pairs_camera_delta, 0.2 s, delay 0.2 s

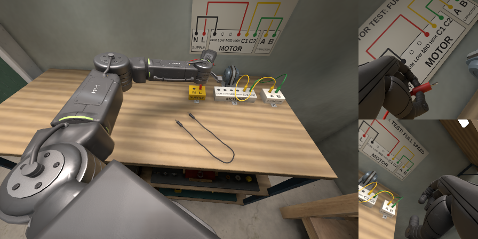R 348 -95 216, 12 31 94, 27 -92 27, 13, tips 14 21 90, 14 58 91, 5 37 62, -8 34 55, -18 33 50. L 151 -279 640, 14 -11 98, -35 92 15, 1, tips 14 -29 90, 16 -47 91, 6 -38 52, -9 -37 47, -19 -36 43. Base. Head 32 50. Camera 449, 0 -64 -77

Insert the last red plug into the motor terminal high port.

R: position x=+0 y=+0 z=+0 rotation rx=+0.0 ry=+0.0 rz=+0.0 thumb thumb_x=+0 thumb_y=+0 thumb_z=+0 index index_x=+0 index_y=+0 index_z=+0 middle middle_x=+0 middle_y=+0 middle_z=+0 ring ring_x=+0 ring_y=+0 ring_z=+0 little little_x=+0 little_y=+0 little_z=+0 | L: position x=+63 y=+22 z=-25 rotation rx=+11.0 ry=-1.0 rz=+29.1 grip=-1 thumb thumb_x=+5 thumb_y=-25 thumb_z=-18 index index_x=+6 index_y=+23 index_z=-20 middle middle_x=+0 middle_y=+0 middle_z=+0 ring ring_x=+0 ring_y=+0 ring_z=+0 little little_x=+0 little_y=+0 little_z=+0 | base forward=+0 left=+0 turn_left=+0.0
